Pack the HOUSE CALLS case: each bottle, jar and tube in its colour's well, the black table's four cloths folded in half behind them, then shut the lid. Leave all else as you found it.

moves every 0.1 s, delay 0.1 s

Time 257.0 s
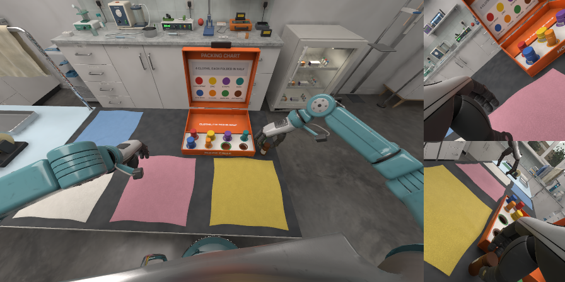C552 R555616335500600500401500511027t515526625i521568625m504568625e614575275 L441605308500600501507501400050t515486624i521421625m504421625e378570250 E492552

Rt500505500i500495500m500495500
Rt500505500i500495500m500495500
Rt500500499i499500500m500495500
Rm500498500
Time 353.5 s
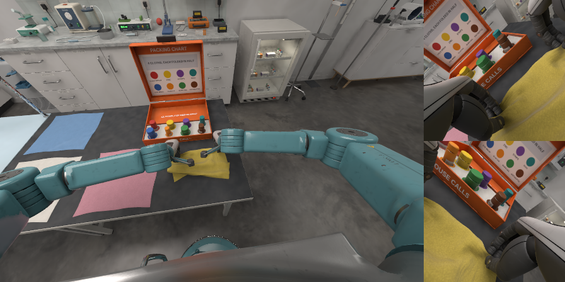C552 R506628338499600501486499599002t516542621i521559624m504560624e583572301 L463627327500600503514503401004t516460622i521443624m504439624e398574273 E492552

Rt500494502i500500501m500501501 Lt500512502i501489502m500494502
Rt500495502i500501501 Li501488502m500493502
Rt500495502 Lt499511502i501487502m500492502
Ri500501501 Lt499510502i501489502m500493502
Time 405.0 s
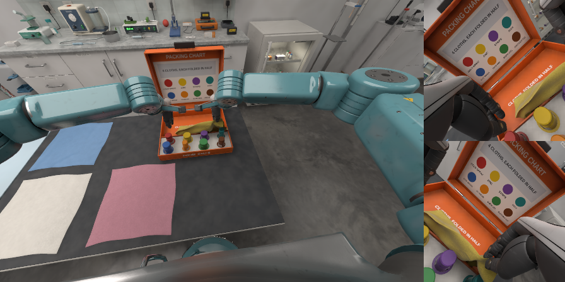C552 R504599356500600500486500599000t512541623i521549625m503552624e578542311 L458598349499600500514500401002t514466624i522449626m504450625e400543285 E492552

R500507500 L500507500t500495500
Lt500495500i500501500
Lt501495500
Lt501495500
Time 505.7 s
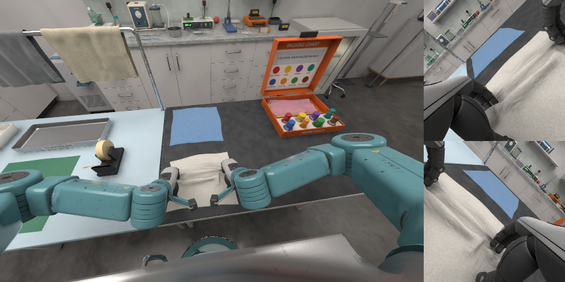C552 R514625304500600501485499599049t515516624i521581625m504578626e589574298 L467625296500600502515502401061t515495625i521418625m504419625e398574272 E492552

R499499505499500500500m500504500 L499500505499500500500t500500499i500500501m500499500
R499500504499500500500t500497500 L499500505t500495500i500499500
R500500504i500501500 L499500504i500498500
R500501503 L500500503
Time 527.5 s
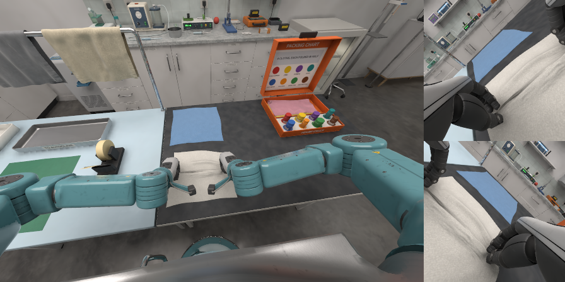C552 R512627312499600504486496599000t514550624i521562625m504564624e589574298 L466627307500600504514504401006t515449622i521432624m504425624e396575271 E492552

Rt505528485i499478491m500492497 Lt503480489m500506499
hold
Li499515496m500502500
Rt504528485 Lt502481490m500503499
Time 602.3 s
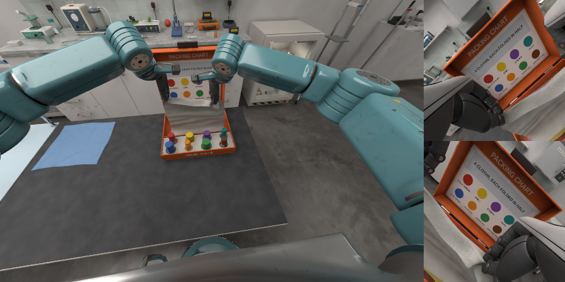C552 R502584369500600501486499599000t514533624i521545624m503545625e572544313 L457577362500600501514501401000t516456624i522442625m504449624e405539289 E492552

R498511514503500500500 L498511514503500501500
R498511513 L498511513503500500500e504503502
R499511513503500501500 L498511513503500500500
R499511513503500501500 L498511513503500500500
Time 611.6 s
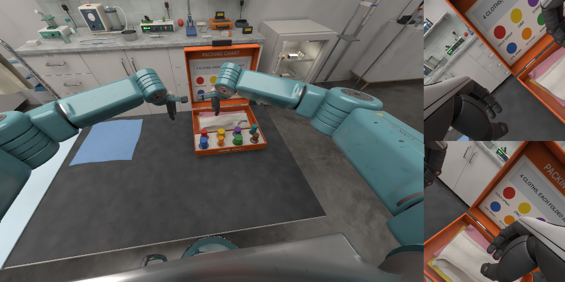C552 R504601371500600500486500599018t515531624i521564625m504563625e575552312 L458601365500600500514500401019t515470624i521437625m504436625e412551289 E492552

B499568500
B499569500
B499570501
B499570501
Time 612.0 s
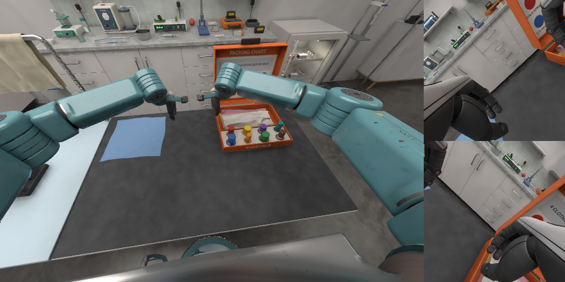C552 R504601371500600500486500599018t515531624i521564625m504563625e576552312 L458601365500600500514500401019t515470624i521437625m504436625e412551289 E492552

B500569500
B500567500
B499564500
B499561500
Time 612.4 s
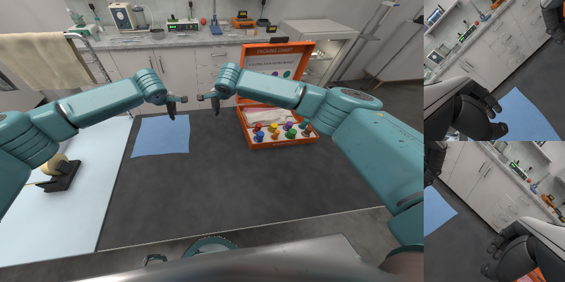C552 R504601371500600500486500599018t515531624i521564625m504563625e576552312 L458601365500600500514500401019t515470624i521437625m504436625e412551289 E492552

B499556500
B499551500
B499545500
B500539500
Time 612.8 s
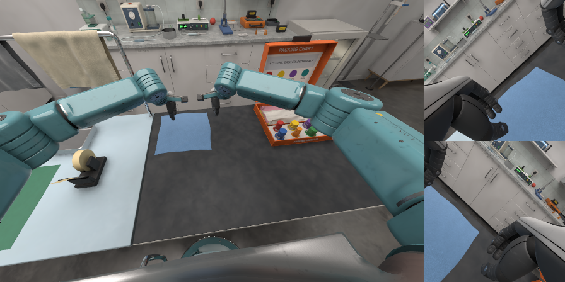C552 R504601371500600500486500599018t515531624i521564625m504563625e575552312 L458601365500600500514500401019t515470624i521437625m504436625e411551289 E492552

B500532500
B500524500
B500516500
B500508500
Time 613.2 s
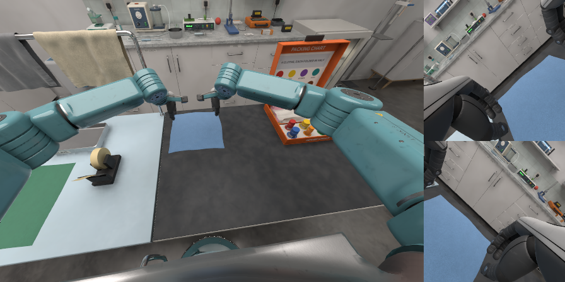C552 R504601371500600500486500599018t515531624i521564625m504563625e573552311 L458601365500600500514500401019t515470624i521437625m504436625e410551289 E492552

hold
hold
R501500498t500496500i500503500m500504500 L501500498t500502500i500497500m500497500
R500501495t500492500i500508500m500508500 L500501495t500508500i500492500m500492500
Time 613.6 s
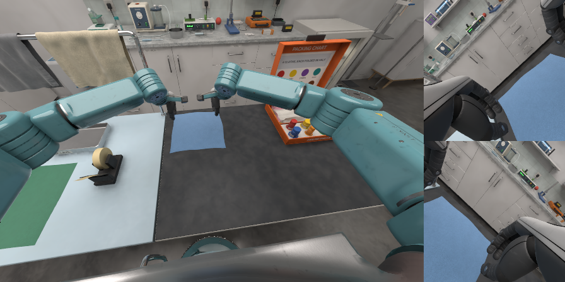C552 R504601371500600500486500599018t515531624i521564625m504563625e572552311 L458601365500600500514500401019t515470624i521437626m504436625e408551289 E492552

R501502491 L499502491
R502504486t500495500 L500504487
R503506482 L501506483t500502500
R503509479501500500500 L501508481
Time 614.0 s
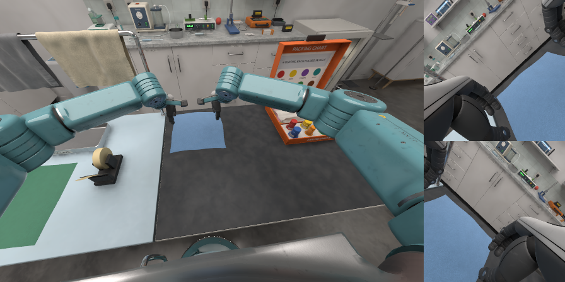C552 R505602367500600500486500599033t515523624i521571625m504571625e574553311 L458602360500600501514500401034t515477624i521429626m504429626e406552288 E492552

R503510479 L501510481
R503511480 L502512481500500500500
R503513481500500500500 L502513482
R503515483 L502514483
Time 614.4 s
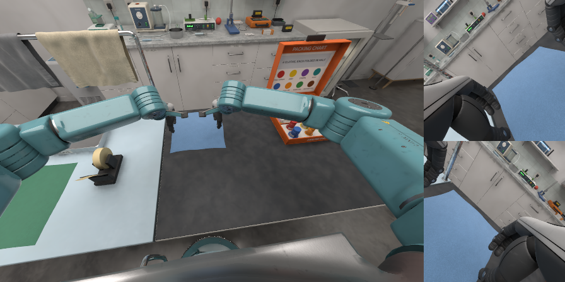C552 R506606358500600501486499599034t515522624i521572625m504571625e579557309 L459606352500600501514501401034t515478624i521429626m504428626e402555285 E492552

R502518485 L501517485500500501500
R501519486500500500500e504507497 L501519487e496507495
R501517489 L501518489500500500500e497506496
R501514492 L501514492
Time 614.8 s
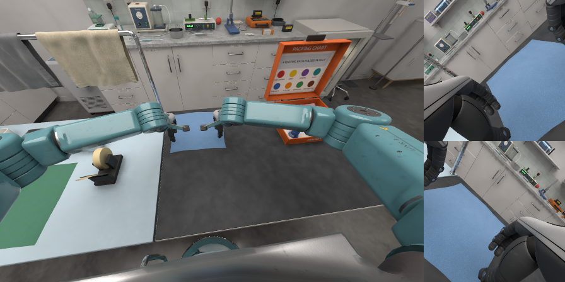C552 R507614352500600501486499599034t515522624i521572625m504571625e581560307 L459614346499600501514501401034t515478624i521429626m504428626e401558282 E492552

R501510495 L501510495
R501507497 L500507497
L500503499
R500501499
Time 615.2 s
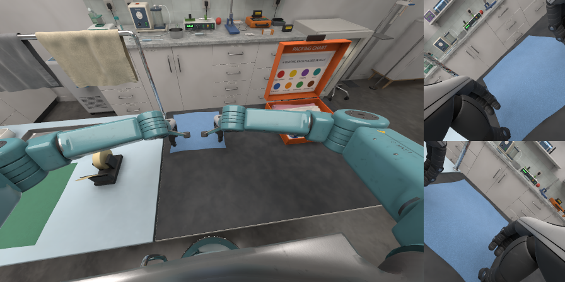C552 R507617350500600501486499599034t515522624i521572625m504571625e582562306 L459617344500600501514501401034t515478624i521429626m504428626e400561281 E492552

L500500500
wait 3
R499500500
hold
hold
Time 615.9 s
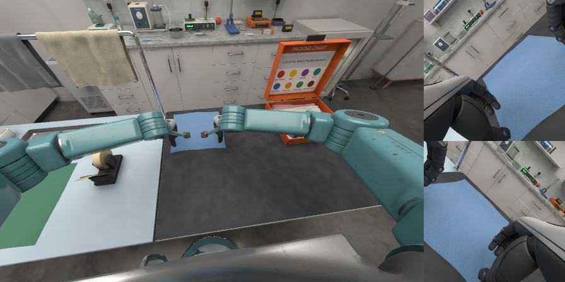C552 R507618350500600501486499599034t515522624i521572625m504571625e582563306 L460618344500600501514501401034t515478624i521429626m504428626e400561281 E492552

hold
R500501501 L499501500
R499502501 L499502500
R498504501 L498504501501500500500
R498506501 L498506501
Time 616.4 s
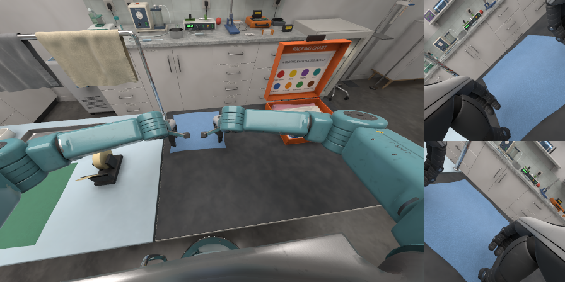C552 R507618350500600501486499599034t515522624i521572625m504571625e581563306 L459618344500600501514501401034t515478624i521429626m504428626e400561281 E492552

R498508501501500500500 L498508500
R498509501 L499510500
R498510500 L499511500
R498511500 L499510500
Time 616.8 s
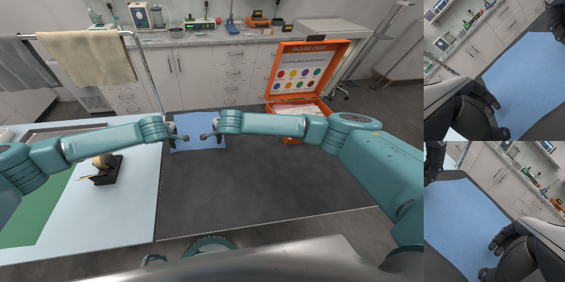C552 R506622350500600502486498599034t515522624i521572625m504571625e580564306 L458622344500600502514502401034t515478624i521429626m504428626e400563280 E492552

R499509500 L499509500
R500507500 L500508500
R500505500 L500505500
R500503500 L500503500
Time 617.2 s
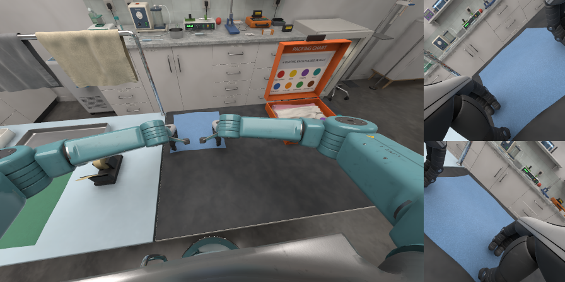C552 R505625350500600502486498599034t515522624i521572625m504571625e579566305 L458625344500600502514502401034t515478624i521429626m504428626e400565280 E492552

R500501500
hold
hold
R500501500 L500501500
R500503500 L500503500
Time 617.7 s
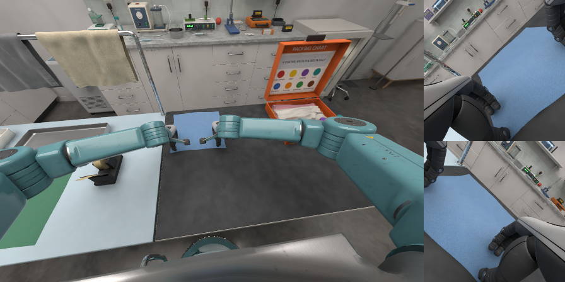C552 R505626350500600502486498599034t515522624i521572625m504571625e579567305 L458626344500600502514502401034t515478624i521429626m504428626e401565280 E492552

R500504500 L500504500
R500504501 L500505500
R500505501
L499505500
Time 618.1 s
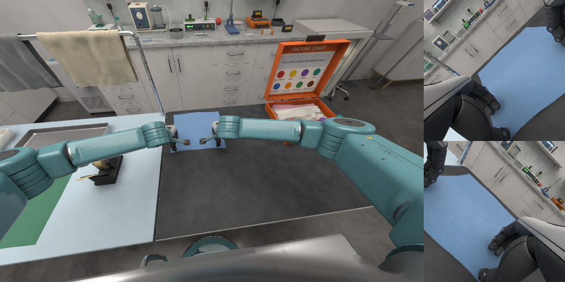C552 R505626351499600502486498599034t515522624i521572625m504571625e579567305 L458626345500600502514502401035t514478624i521429626m504429626e401566280 E492552

hold
L499506500
hold
Lt501499501
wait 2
Rt501501500 Lt502499500
L499506500
R501504500499500499500 L499505500499500500500
Rt502501501 Lt502499500
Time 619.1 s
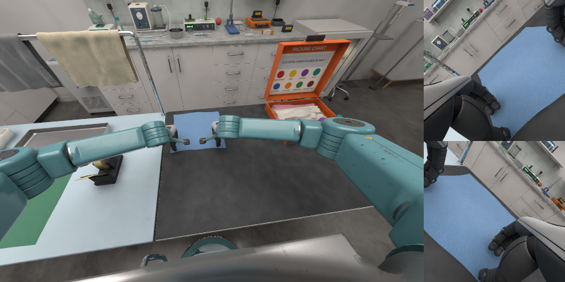C552 R505626351499600502486498599034t515522624i521572625m504571625e579567305 L458626345500600502514502401034t515478625i521429626m504429625e401565280 E492552

hold
hold
R500505500
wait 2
R500505500500501500500 L500505500499500500500
R500505500499501500500t501500500
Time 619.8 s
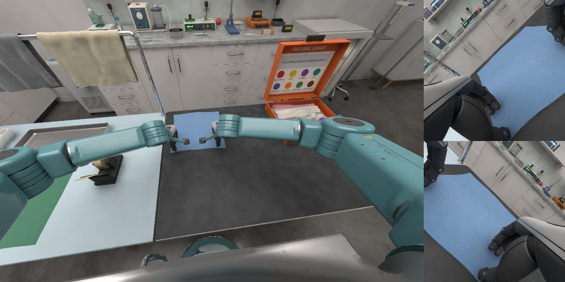C552 R505626351500600501486499599034t515523625i521572625m504571625e579567305 L458626345500600501514501401034t515478625i521429626m504429625e401565280 E492552

R500505501499500500500 L500505500499500500500
Lt502498500
R500504500
Lm501500500
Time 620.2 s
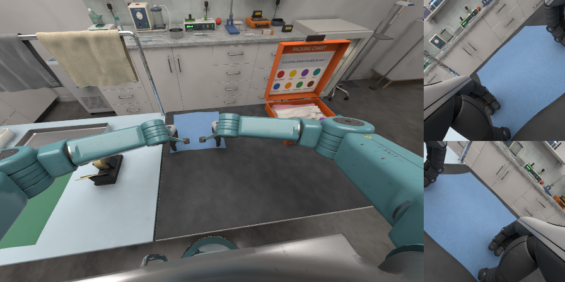C552 R505626351500600500486500599034t515522625i521572625m504571625e578567305 L458626345500600500513500401034t515478625i521429625m505429625e401565280 E492552

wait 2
R501504500499500500500t502500499 L500505500t501498499
R501505500
R500505500499500500500
Lm499499501
Rt500505500i500498500m500499500
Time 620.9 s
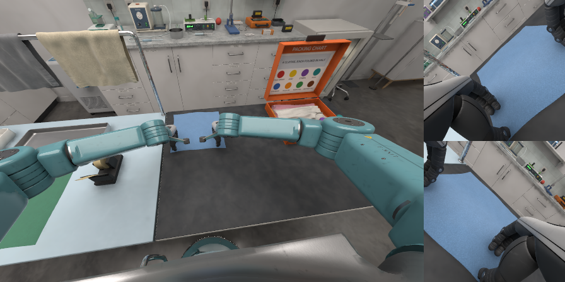C552 R505627351500600499486501599034t516522624i521571625m504571625e578567305 L458627345500600500513500401033t515477624i521429625m504429625e401565280 E492552

Rt500508499i500496500m500498500 Lt501499500
Rt500510498i499495499
Rt500507499m500497500
Rt499502500i500497500m500498500 Lt501499501
Rt499498501 Li501498500
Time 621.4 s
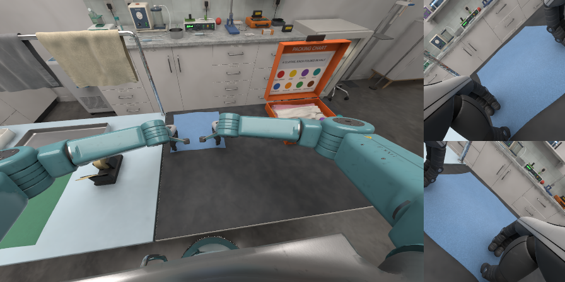C552 R505627351500600499486501599023t516531622i521568624m504570625e578567305 L458627345500600500513500401033t515477624i521429625m504429625e401565280 E492552

R500500500500500500500t499497501i500501501m500499501
R500500499501500500500t500494501i500503500m500501500 Lt501500500
R500500499t500492501i500504500m500503500 Lm500498500
R500500499502500500500t500493501i500504500m500504500 Li499501500
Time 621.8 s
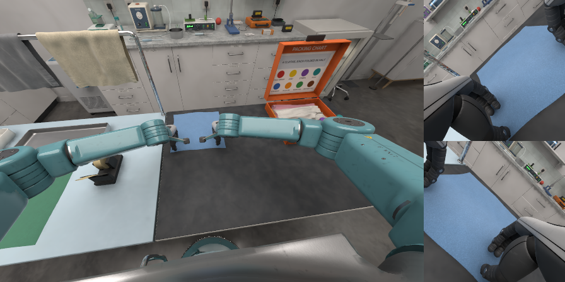C552 R505626351500600500486500599026t515528624i521568625m504569625e579567305 L458626345500600500513500401033t515477625i522428625m504429625e401565280 E492552

Rt500493501 Lm500498501
Lt500501500m500498501
Rt500496500
hold
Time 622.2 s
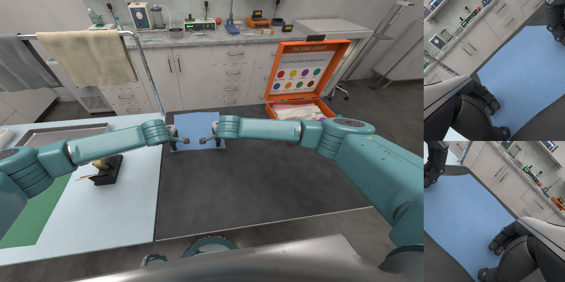C552 R505626350500600502486498599037t516521624i521572625m504573625e579568305 L458626345500600500513500401033t515477624i521429625m504429625e401565280 E492552

Rt499497500
Lm500497501
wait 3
R500502501t499499500 Lt501501500
Lt501502501i500501501
hold
Rt499500500 Lm501496502
Rt500501500 Lm501497501
R501502500
R501503500 Lt500502500
R500504500 L500505499500500500500i500500499m500498501
R500505501t499501500 L500505499501500500500
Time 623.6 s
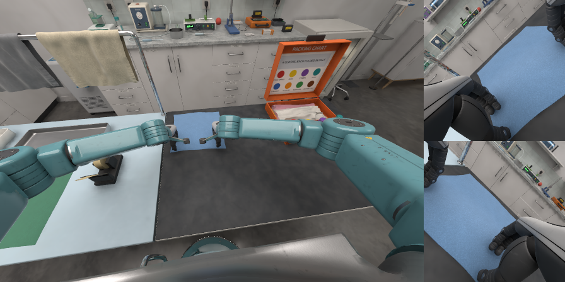C552 R505626351500600502486498599038t515520624i521572625m504573625e579568305 L458626345500600500513500401034t515477625i521429626m505428626e401565280 E492552

L500505499501500500500
Lt500502500i500499500
R501505500t500502500 L499506499
Lm499499500
L500505499
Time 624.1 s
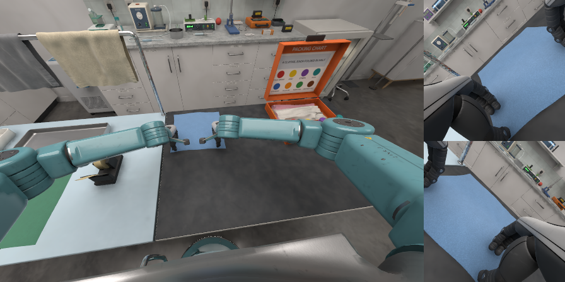C552 R505626351499600501486499599038t515520624i521572625m504573625e579568305 L458626345500600502513502401034t515477624i521429625m504428626e401566280 E492552

Rt501503501
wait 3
Rt501506499i500498500m500498500 Lt500499500i500502500m500503499
Rt501508499i500496500m500495500 Lt500496500i500505500m500506499
R501505500t500503499 L499506499
Ri500496500m500495500 Li500505500m500505500
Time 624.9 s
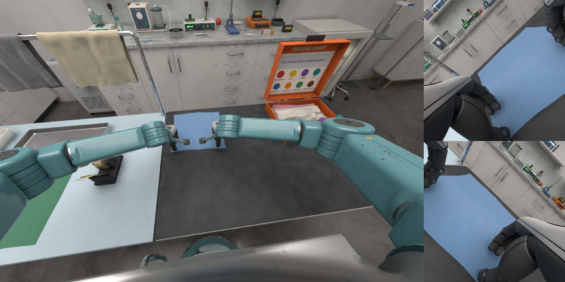C552 R505626351500600501486499599034t515521625i521570625m504571625e579568305 L458626345500600502513502401031t515476624i521431625m504430625e401566280 E492552

Ri500496500m500495500 L499505500t500496500i500505500m500504500
Rt500501500i500496500m500495500 Li500505500m500504500
Rt501501500i500496500m500495500 Lt500496500i500505500m500504500
Ri500496500m500495500 Lt501500500i500505500m500504500
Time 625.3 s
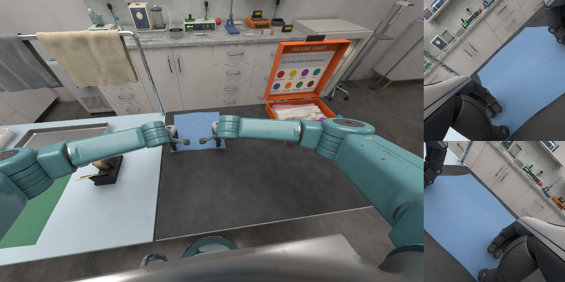C552 R505626350500600501486499599029t515521624i521565625m504565625e579568305 L458626345500600502513502401023t515475624i521437625m504436625e401566280 E492552

Ri500496500m500495500 Li500505500m500504500
Rt500501500i500496500m500495500 Li500505500m500504500
Ri500496500m500495500 Li500506500m500504500
Ri500496500m500495500 Lt500499500i500506499m500504500
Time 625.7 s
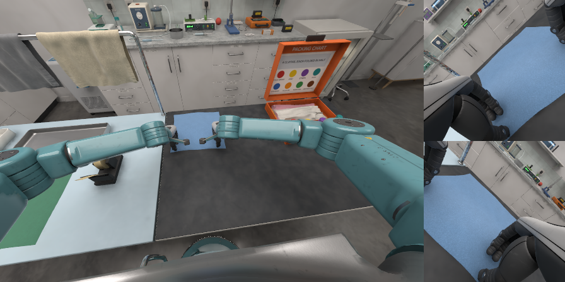C552 R505626350500600501486499599024t515521624i521560625m504559625e579568305 L458626345500600502513502401019t515476624i521442626m504441625e401566280 E492552

Ri500496500m500495500 Li500508499m500505500
Ri500496500m500495500 Li500503499m500505500
Ri500495500m500495500 Lm500505500
Ri500495500m500495500 Lm500505500
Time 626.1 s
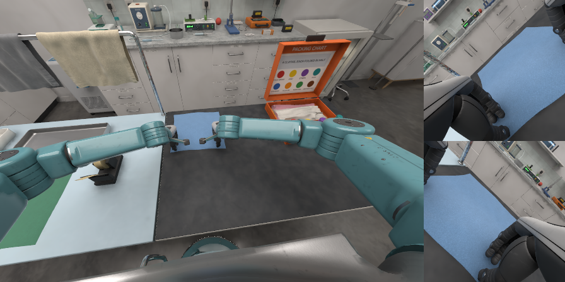C552 R505626350500600501486499599018t515521624i521556625m504552625e579568305 L458626345500600502513502401013t515476624i522449626m504446625e401566280 E492552

Ri500495500m500496500 Lm500505500
Ri500495499 Lt500496500i499500500m500501500
R501505500t500505500i500498499 Lt501484496i499508497m501505497
Rt501518497i499492497m500495497 Lt503472491i498516493m501508495
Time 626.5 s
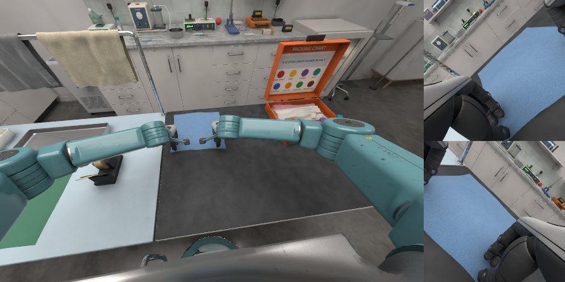C552 R505626351499600502486498599014t515520624i521550625m504548626e579568305 L458626345500600502513502401013t515477625i521447625m504449626e401566280 E492552

Rt503529493i499487494m501491495 Lt504465487i498519491m501511494
Rt504536488i498482491m501489494 Lt503474490
Rt503528489i499486492 L499504501
R501504502t500497502i502506503m499506504 L499504501t503477491i499513494m501508497
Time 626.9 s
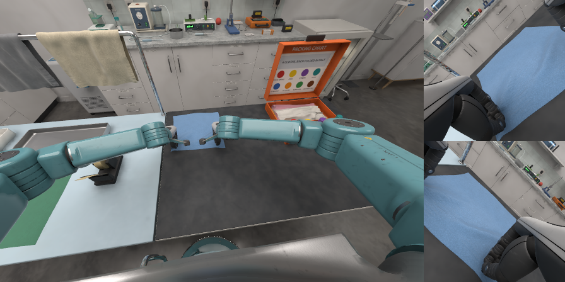C552 R505627350500600501486499599000t515533623i519542622m505541622e579568305 L458627345500600502513502401000t516462622i520456622m504454623e401566280 E492552

R501504502t501504500i501503501m499504503 L499505501t503477490i498514493
Rt502517495i499494497m500500499 Lt503476490i498516492m501509496
R501506501t503528489i498484492m501493496 L500506500t503475489i498517491
Rt504529487i498484491m501493495
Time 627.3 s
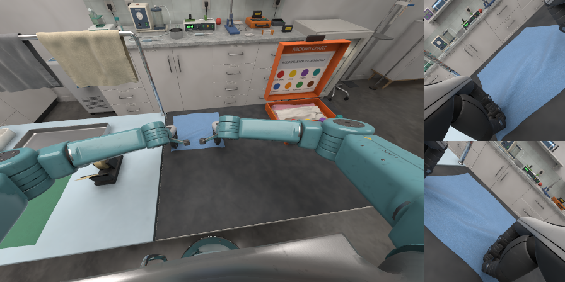C552 R505627350499600502486498599000t515534624i520545623m504543624e579568305 L458627345500600502513502401000t516463622i521455624m505455624e401566280 E492552

R501505502t504528488 L500506499t503474489
Rt504528488i498485492m501496497 L500506499500500500500
R502504502501501500500
L500506499
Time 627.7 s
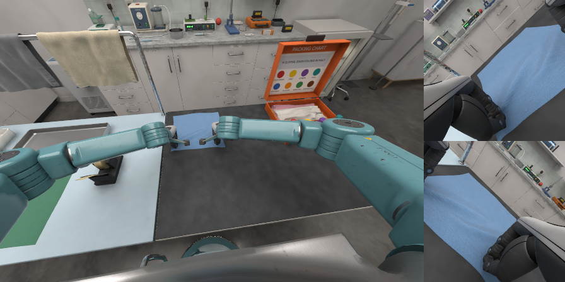C552 R505627350499600501486499599000t514536623i521543623m505541622e579568305 L458627345500600503513503401000t516463623i521455624m505455624e401566280 E492552

R502504502502500500500t504528488i497483491 L500505498500500500500
hold
R502505502 L500506498501500500500t503474488m500509495
R502505502501500499500 Li497518490
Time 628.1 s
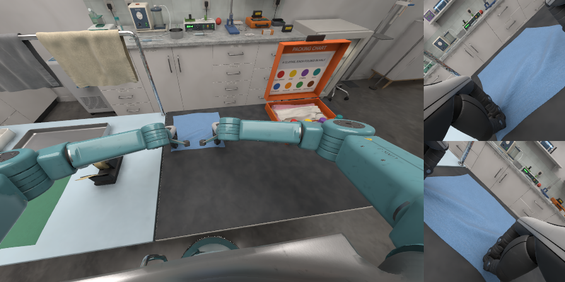C552 R505627350499600503486497599000t514537623i521543623m504541622e579568305 L458627345500600503513503401000t516463623i521455624m505455624e401566279 E492552

R502505501502500499500
L500506498500500500500t503474488
R502505501502501500500 L500506498501500500500
Rt505528487
